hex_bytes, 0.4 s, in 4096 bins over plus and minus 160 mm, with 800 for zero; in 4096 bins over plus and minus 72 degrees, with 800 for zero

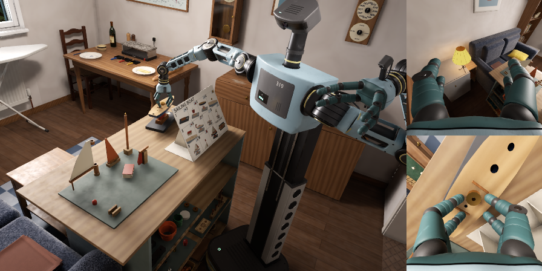R -176 782 1554, 0 100 0, 96 0 29, 34, tips 19 -25 131, 19 25 131, -19 25 131, -19 -25 131. L 349 278 592, -87 33 -38, -41 -2 91, 112, tips 19 66 131, 19 -66 131, -19 -66 131, -19 66 131. Base. Camera 924, 5 54 84, 100 -8 0

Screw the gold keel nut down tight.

8528AF8028017FF2A1B1B800800800800800800800800800800800800800800800800800800000800800800800800800800800800800800800800800800
